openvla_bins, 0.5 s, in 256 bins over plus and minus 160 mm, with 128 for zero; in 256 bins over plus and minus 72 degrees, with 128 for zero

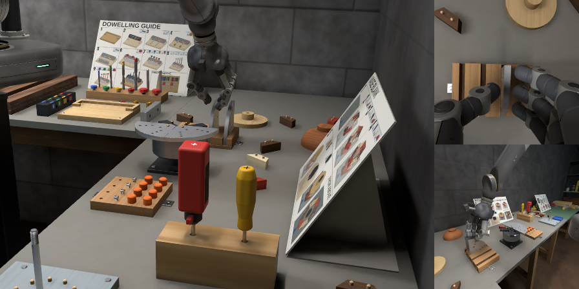R -9 -137 1459, 13 78 62, 97 3 -24, 17, tips 0 -21 176, 30 19 178, 0 19 178, -30 19 178. Camera 478, 3 -94 -33

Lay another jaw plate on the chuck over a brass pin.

129 145 137 128 128 128 28 128 128 128 128 128 128 128 128 128 128 128 128
